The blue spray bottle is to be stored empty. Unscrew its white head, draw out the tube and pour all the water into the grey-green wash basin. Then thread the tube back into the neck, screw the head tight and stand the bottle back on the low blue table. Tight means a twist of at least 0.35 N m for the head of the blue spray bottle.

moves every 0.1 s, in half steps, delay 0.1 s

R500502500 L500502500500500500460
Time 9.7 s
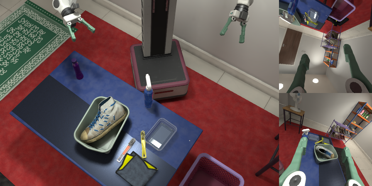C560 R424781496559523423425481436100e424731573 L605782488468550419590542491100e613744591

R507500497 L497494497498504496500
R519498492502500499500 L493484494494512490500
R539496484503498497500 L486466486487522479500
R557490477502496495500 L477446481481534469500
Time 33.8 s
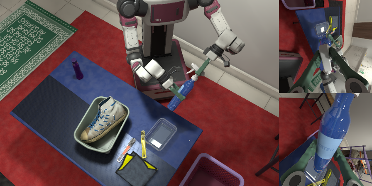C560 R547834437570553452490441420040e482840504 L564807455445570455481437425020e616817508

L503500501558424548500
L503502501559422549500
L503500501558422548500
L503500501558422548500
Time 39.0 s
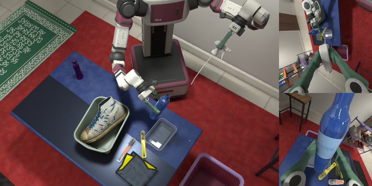C560 R515834417563536431432483429040e456838505 L586778473445571455533568566020e642788522

R434500464520540464500
R432506465521540461500
R429508464521540461500
R429508464522540463500
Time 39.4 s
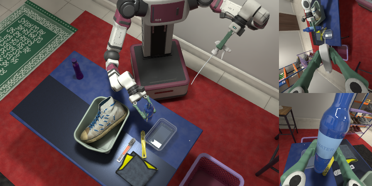C560 R500835409550532420414516452040e449836506 L586778473445571455533568566020e642788522

R432508465522540463500
R432510465521540461500
R430510466519540462500
R430510466522540463500
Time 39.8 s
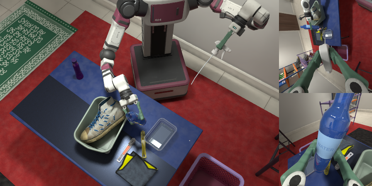C560 R485836401534533412413547484040e444833504 L586778473445571455533568566020e642788522

R434510466521540461500
R441512468521538461500
R458512472518534460500
R476514478516530461500
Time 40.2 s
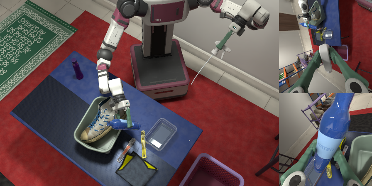C560 R472839394520539410431571515040e442828500 L586778473445571455533568566020e642788522

R494514485512524467500
R507512491507516474500
R509508494504508483500
R504504498503504492500
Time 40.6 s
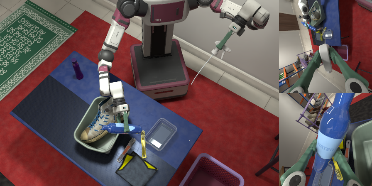C560 R472841392516541410450582528040e445828498 L586778473445571455533568566020e642788522

hold
hold
hold
hold
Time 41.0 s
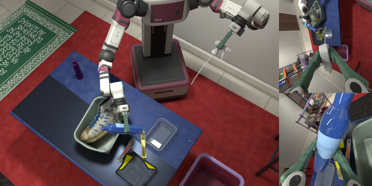C560 R472841392516542410451582529040e445828498 L586778473445571455533568566020e642788522

R505506496501504491500
R508510493503508481500
R513514488505512470500
R515516485506516463500
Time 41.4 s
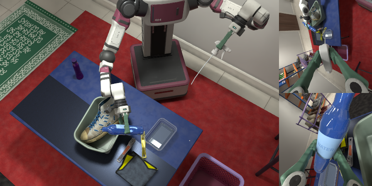C560 R474843390517541410464587533040e447828496 L586778473445571455533568566020e642788522

R514516486506518463500
R512514487506516467500
R508510488504512472500
R506506489504510477500
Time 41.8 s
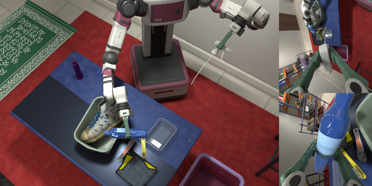C560 R477846387517541410492591540040e451828494 L586778473445571455533568566020e642788522

R505504491504508483500
R503502492503508486500
R502502495504506488500
R502500495502504488500
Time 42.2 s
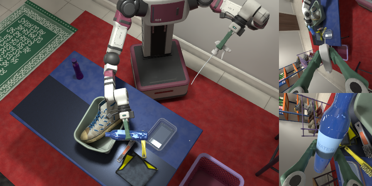C560 R477846385516541410505590543040e453827492 L586778473445571455533568566020e642788522

R500500496501504491500
R498500496501504493500
R498500496501504493500
R500500496500502496500
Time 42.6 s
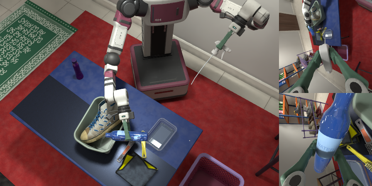C560 R477846384516541410512589543040e453826491 L586778473445571455533568566020e642788522

R500502496500502496500
R499502498501504493500
R499502498501504493500
R498502496501502493500
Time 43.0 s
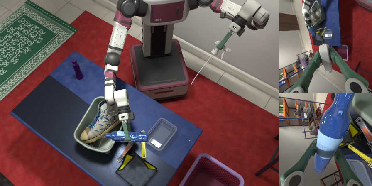C560 R477846383516541410517588544040e454826491 L586778473445571455533568566020e642788522

R498502496501502493500
R498500496500504494500
R498500496500504494500
R498502496501504493500
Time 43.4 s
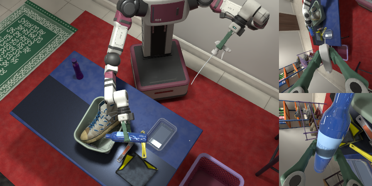C560 R477846382516541410523587544040e454825490 L586778473445571455533568566020e642788522

R496502495501504493500
R496502495501502493500
R496502495501502493500
R497500497501504493500
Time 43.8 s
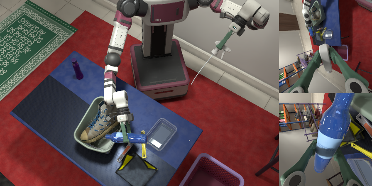C560 R476846381517541410529585544040e454824489 L586778473445571455533568566020e642788522

R497502497501504493500
R496502495502504495500
R498502494501504493500
R498502494501502493500
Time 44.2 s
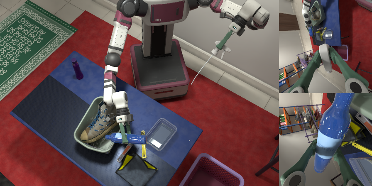C560 R476846380516541410535582544040e455823489 L586778473445571455533568566020e642788522

R497502497501502493500
R496500495501504493500
R494500496501504491500
R493498494503506490500
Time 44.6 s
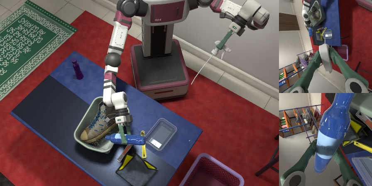C560 R475846379517541410542579544040e455823488 L586778473445571455533568566020e642788522

R491498493502506488500
R491496493502506488500
R491496493502506488500
R491494493502506488500
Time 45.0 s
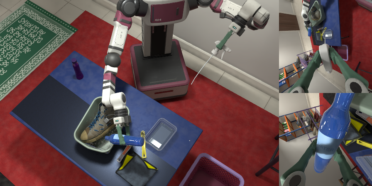C560 R473844378516541410550575543040e455821486 L586778473445571455533568566020e642788522

R491494493502506488500
R491496493503506486500
R488494492502506484500
R485492491502508484500
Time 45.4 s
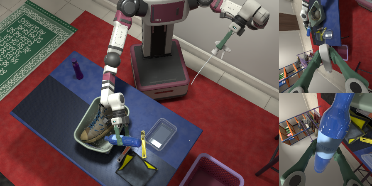C560 R471843376516541410560568542040e454819485 L586778473445571455533568566020e642788522

R485490491504508483500
R484490492503508481500
R481490490503508481500
R483488490503510481500
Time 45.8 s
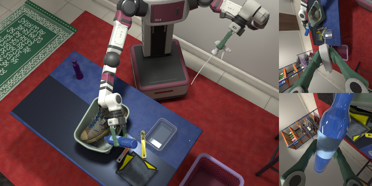C560 R467840374517541410571558540040e454816483 L586778473445571455533568566020e642788522

R485490491502508484500
R489494494502506488500
R491496495501504493500
R495500498500502496500
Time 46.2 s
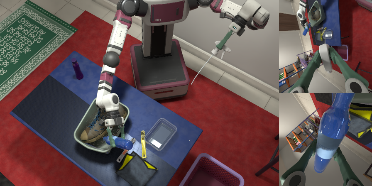C560 R465838373516541410579550537040e454814482 L586778473445571455533568566020e642788522

hold
hold
hold
hold
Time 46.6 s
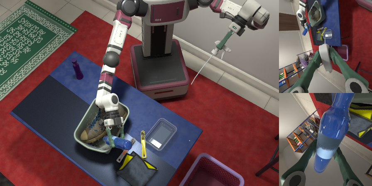C560 R464838373516541410579549537040e454814482 L586778473445571455533568566020e642788522

hold
hold
hold
hold
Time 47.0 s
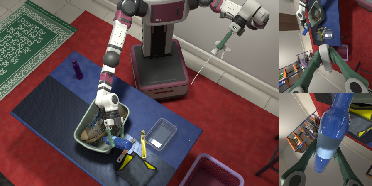C560 R464838373516541410579549537040e454814482 L586778473445571455533568566020e642788522

hold
hold
hold
hold
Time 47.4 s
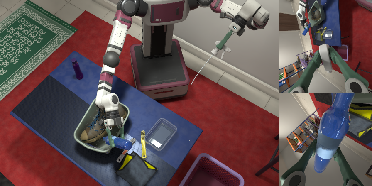C560 R465838373516541410579549537040e454814482 L586778473445571455533568566020e642788522

hold
hold
hold
hold
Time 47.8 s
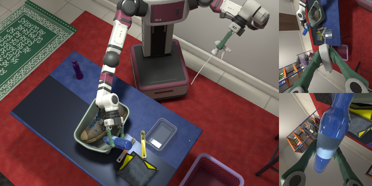C560 R465838373516541410579549537040e454814482 L586778473445571455533568566020e642788522

hold
hold
hold
hold
